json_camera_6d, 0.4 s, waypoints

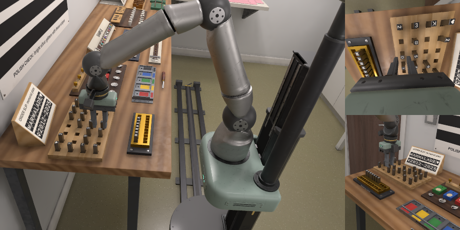R -245 30 938, -11 79 61, -99 -8 -8, 23. Base. Camera 687, 11 -79 -60
{"arm": {"position": [-0.245, 0.030, 0.938], "rotation": [0.014, 0.612, -0.791, -0.994, -0.076, -0.077], "gripper": 0.023}, "base": [0.000, 0.000, 0.000]}

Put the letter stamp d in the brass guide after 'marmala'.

{"arm": {"position": [-0.248, 0.050, 0.954], "rotation": [0.014, 0.611, -0.791, -0.994, -0.079, -0.078], "gripper": 0.023}, "base": [0.000, 0.000, 0.000]}
